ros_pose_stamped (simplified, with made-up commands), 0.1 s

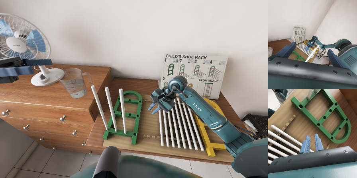R 434 -177 112, 13 37 -92, 78 54 33, 17. L 463 224 409, 6 -100 -7, -95 -8 29, 110. Base. Camera 111 -15 582, 73 -14 -67, -19 -98 0
right_pose: {position: {x: 0.4343, y: -0.1774, z: 0.1116}, orientation: {x: -0.435, y: -0.877, z: -0.199, w: 0.027}}
right_gripper: {position: 0.0174}
left_pose: {position: {x: 0.4625, y: 0.2242, z: 0.4095}, orientation: {x: 0.599, y: -0.419, z: 0.423, w: 0.535}}
left_gripper: {position: 0.1100}
base: {forward: 0.0000, left: 0.0000, turn_left: 0.000}

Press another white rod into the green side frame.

right_pose: {position: {x: 0.4546, y: -0.2051, z: 0.1051}, orientation: {x: -0.368, y: -0.918, z: -0.142, w: -0.037}}
